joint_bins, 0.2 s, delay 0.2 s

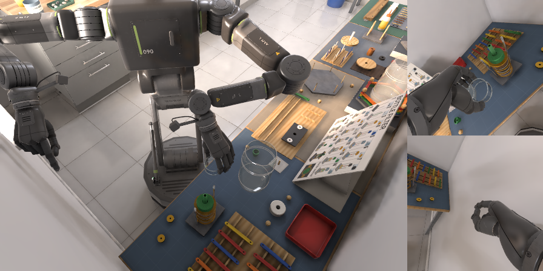R joints 123 80 -119 126 -114 51 -137, 438 -303 312, 17 4 -98, 96 21 18, 0, tips 32 78 95, 29 110 122, 6 40 64, -10 37 59, -22 37 54. L joints 75 39 -93 121 39 -99 111, 424 156 161, 1 0 -100, -87 -49 -1, 58, tips 15 -12 124, 21 -86 126, 4 -84 125, -13 -79 122, -28 -81 109. Torso joints 374. Base. Camera 865 92 893, -61 4 -79, 9 100 -2

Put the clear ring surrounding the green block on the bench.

128 128 128 128 128 128 128 0 128 128 128 128 128 128 128 128 128 128 128 128 128 128 128 113 127 116 118 108 142 134 113 128 128 128 128 128 128 128 128 128 128 128 128 128 128 128 129 128 128 128
